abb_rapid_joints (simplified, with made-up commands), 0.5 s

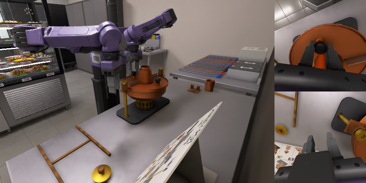R joints 130 77 56 118 -45 -110 -133, 430 -341 221, 1 0 -100, -45 89 0, 32. L joints 117 3 78 108 88 87 -138, 311 -92 212, 1 0 -100, 53 85 0, 29. Torso joints 724. Base. Camera 873 -686 455, -61 67 -41, 75 67 -2
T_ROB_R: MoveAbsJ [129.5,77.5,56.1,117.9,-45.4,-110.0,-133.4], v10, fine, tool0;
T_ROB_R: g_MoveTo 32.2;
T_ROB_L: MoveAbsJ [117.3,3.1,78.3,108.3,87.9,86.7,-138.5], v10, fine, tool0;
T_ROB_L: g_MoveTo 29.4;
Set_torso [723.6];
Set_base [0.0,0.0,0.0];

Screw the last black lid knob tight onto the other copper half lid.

T_ROB_L: MoveAbsJ [117.1,2.9,78.4,108.2,87.7,86.8,-143.8], v10, fine, tool0;
T_ROB_L: g_MoveTo 42.4;
Set_base [-0.1,0.0,0.0];
